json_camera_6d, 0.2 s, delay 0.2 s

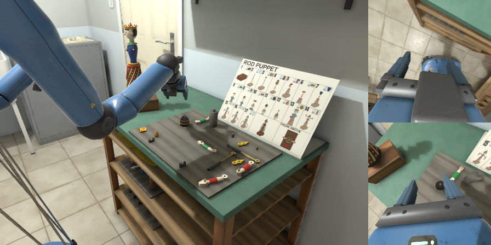R -30 -114 1039, 11 36 93, 99 7 -14, 66. L -487 -80 1066, 16 78 61, 77 28 -57, 94. Base. Camera 520, 0 -89 -45
{"right": {"position": [-0.030, -0.114, 1.039], "rotation": [0.117, -0.931, 0.345, 0.987, 0.072, -0.142], "gripper": 0.066}, "left": {"position": [-0.487, -0.080, 1.066], "rotation": [0.614, -0.561, 0.555, 0.773, 0.285, -0.567], "gripper": 0.094}, "base": [0.000, 0.000, 0.000]}

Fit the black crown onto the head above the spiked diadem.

{"right": {"position": [-0.004, -0.058, 1.051], "rotation": [0.163, -0.925, 0.342, 0.976, 0.101, -0.193], "gripper": 0.066}, "left": {"position": [-0.487, -0.080, 1.066], "rotation": [0.614, -0.561, 0.555, 0.773, 0.285, -0.567], "gripper": 0.094}, "base": [0.000, 0.000, 0.000]}
